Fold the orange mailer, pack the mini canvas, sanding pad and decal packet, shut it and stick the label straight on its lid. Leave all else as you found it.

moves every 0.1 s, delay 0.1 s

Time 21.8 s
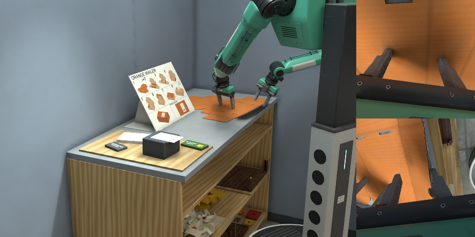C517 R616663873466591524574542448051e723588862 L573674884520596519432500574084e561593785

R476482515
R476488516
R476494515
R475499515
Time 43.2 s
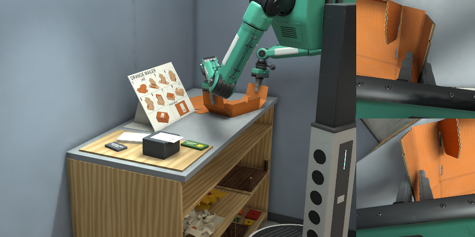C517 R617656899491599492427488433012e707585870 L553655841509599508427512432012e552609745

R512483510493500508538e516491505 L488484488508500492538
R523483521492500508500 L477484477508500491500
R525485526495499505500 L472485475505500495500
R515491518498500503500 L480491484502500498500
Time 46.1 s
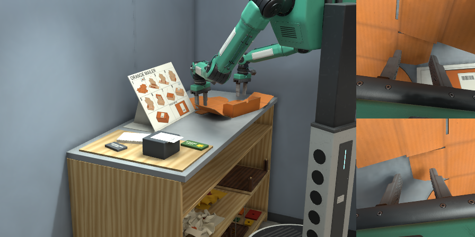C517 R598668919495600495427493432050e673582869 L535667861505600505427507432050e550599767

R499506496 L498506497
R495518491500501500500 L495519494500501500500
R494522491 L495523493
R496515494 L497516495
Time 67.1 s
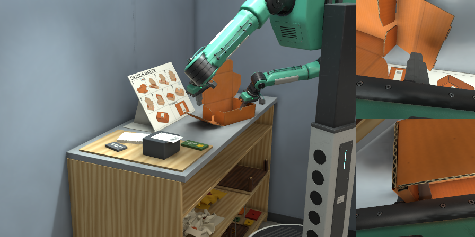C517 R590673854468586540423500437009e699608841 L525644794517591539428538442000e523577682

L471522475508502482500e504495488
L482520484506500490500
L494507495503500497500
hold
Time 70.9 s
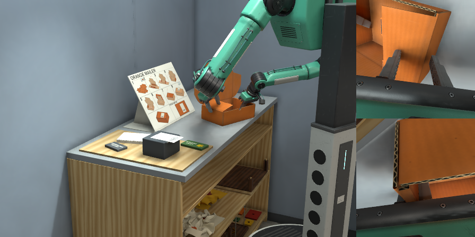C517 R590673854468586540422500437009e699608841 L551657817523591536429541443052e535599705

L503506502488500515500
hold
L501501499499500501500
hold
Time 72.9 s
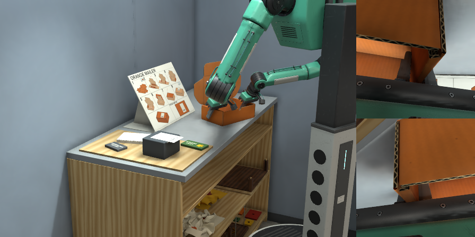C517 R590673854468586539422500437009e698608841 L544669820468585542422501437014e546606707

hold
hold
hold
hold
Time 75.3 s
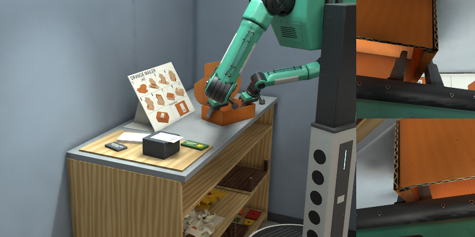C517 R590673854468586540422500437009e699608841 L546662816467585541422500438030e544604703

L492455469489500491500e470477489
L476462469483500487500e461472497
L464467467479500484500
L463467467478500482500
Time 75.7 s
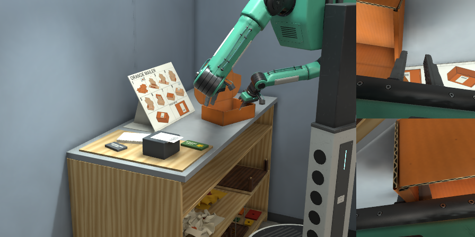C517 R590673854468586540422500437009e699608841 L538646802484597520422500438030e530593700

L466468469479500482500
L480479481487500489500
L494491494495500496500
hold
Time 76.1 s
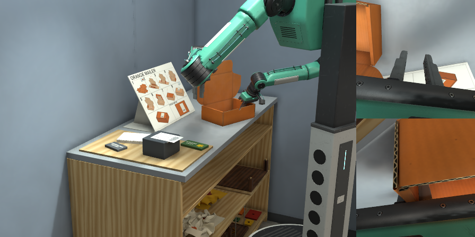C517 R590673854468586540422500437009e699608841 L528637794500600501422500438030e521586701

hold
hold
R502502503 B499501501
R504502507 B497503502
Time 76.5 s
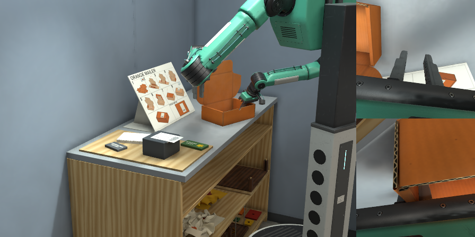C517 R590673854468586540422500437009e699608841 L528637793500600500422500438030e521586701

R505502510502501502500 B495504504
R507502513 B494506505
R508502515502501501500 B492507506
R509502517502502501500e506495507 B491508508
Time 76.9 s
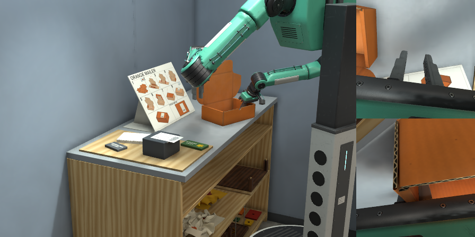C517 R590673854468586540422500437009e699607839 L527637788500600500423500437030e521586695

R510502519 B490509509
R511502520501502502500 B490510509
R511502520 B489510509
R510502520502502501500 B489510509
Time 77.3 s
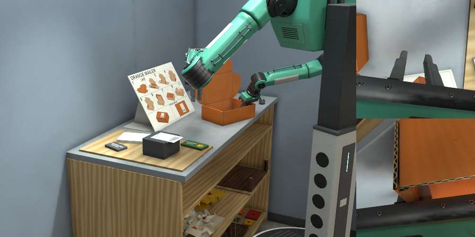C517 R590673854467586540422500437009e698605838 L524637778500600500424500434030e522585685

R510502519 B489510508
R510502517502502502500 B491509508
R509502515 B492508507
R507502513501501501500 B493506506
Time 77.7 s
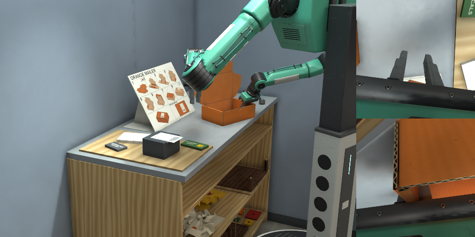C517 R590673854467585540422500437009e698603836 L523637769500600500426500433030e523585676

R506503510501501501500 B494505504
R505502507 B497503503
hold
hold
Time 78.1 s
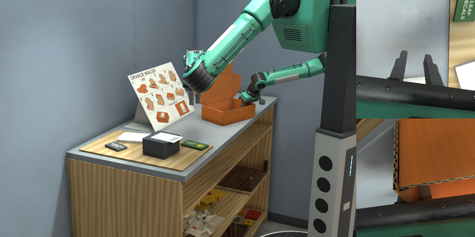C517 R590673854468586540423500437009e698602835 L522637766500600500427500432030e523585673

hold
hold
hold
R495499502500500500500 L479502492500494500540
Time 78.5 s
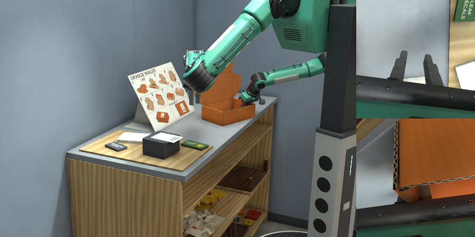C517 R590673854468586540422500437009e698603835 L522637766500600500427500432030e523585673

R489499504 L457505486500489500540
R490499503 L448506483500487500540
R496498500501500501521 L449507482500486500540
R501499500 L451506482500487501537
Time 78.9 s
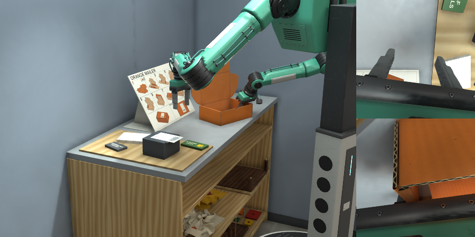C517 R587673855468586539422500437021e694603835 L501640760501600500441500419095e521581669

R504496499 L451505483500487501500
R510480491 L450505484500487501500
R516462485499500501500 L450506484500487500500
R524458491495500500500e526487514 L451506483500487501500
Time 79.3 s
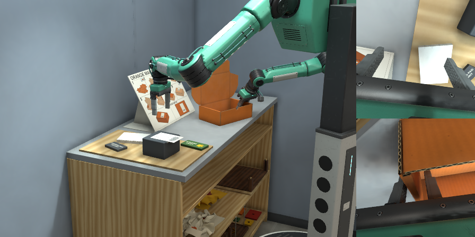C517 R590664852468586539422500437030e700602836 L478643753501600500458500409110e519579669

R530463503491499500500e530480521 L452506484500487501500
R533474519486498500500e534473525 L457512486499488501500
R535484531482497500500e535468526 L463516488499490501500
R535487537481497501500e532466525 L479511493500494501500
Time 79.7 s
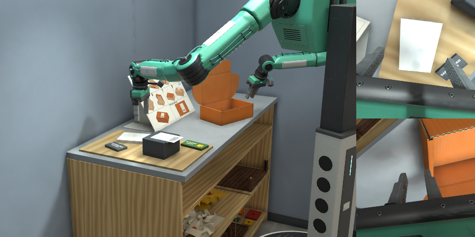C517 R604653858467592521424487436030e714591846 L458648747501600500475500403110e516579676

R535487537481498501500 L494503498
R536486536480498501500
R533486534482498501500
R520491520489499501500
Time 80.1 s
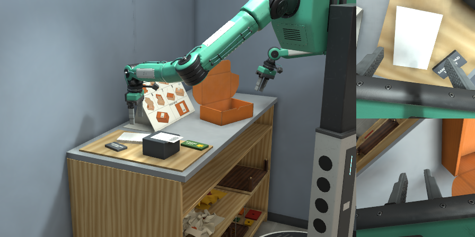C517 R619647874465593493426468440030e726577853 L456649746500600500477500403110e516579676

hold
hold
hold
hold
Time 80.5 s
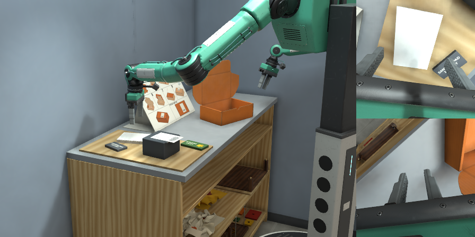C517 R620646876465593490427466441030e727576854 L456649746500600500477500403110e516579676

hold
R502500500
L501498499
hold
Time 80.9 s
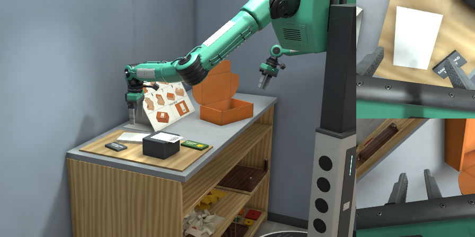C517 R620647876465593490427466441030e727576854 L456649746500600500477500403110e516579676

hold
hold
L501517501
L500536502
L501543502
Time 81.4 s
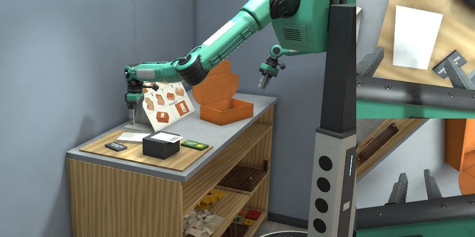C517 R620647876465593490427466441030e727576854 L456654747500600500477500403110e518582679

L501540501500500500500
L501530500
L501520499
L502509498
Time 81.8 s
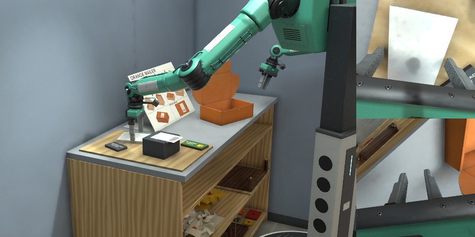C517 R620647876465593490427466441030e727576854 L456670747500600500477500403110e520587686

L502502499
hold
L501499500500500500488
hold
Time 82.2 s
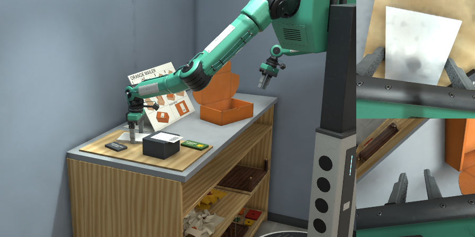C517 R620647876465593490427466441030e727576854 L456672747500600500477500403110e520587686

hold
L501498499
hold
L501498499500500500495
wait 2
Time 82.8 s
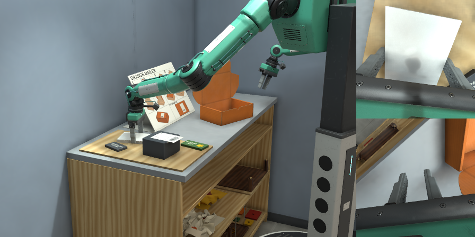C517 R620647876465593490427466441030e727576854 L456672747500600500477500403101e520587686

L500474500
L500449500500499500500
L505440501500498500500
L513446506500495500500e492484483
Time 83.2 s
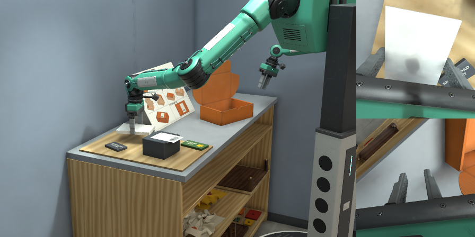C517 R620647876465593490427466441030e727576854 L457655747500600500478500402101e518582679

L528464515500490500500
L544483523500485499500
L552495527500482499500
L553498527500481500500
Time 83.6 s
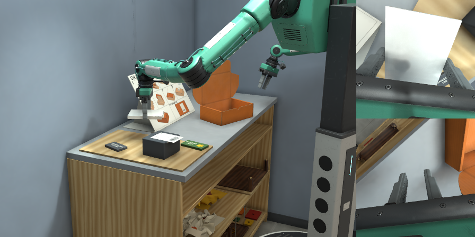C517 R620647876465593490427466441030e727576854 L473645756500600500499500400101e520583675

L553500526500481500500
L553500526500481500500
L554500527500481500500
L553500527500481500500
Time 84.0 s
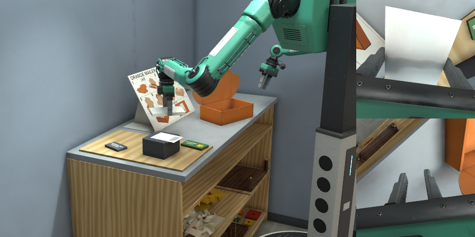C517 R620647876465593490427466441030e727576854 L494645766500600500525500403101e526590678

L553501527500481500500
L552501528500482500500
L550500530500485500500
L549500533500487500500e522518531
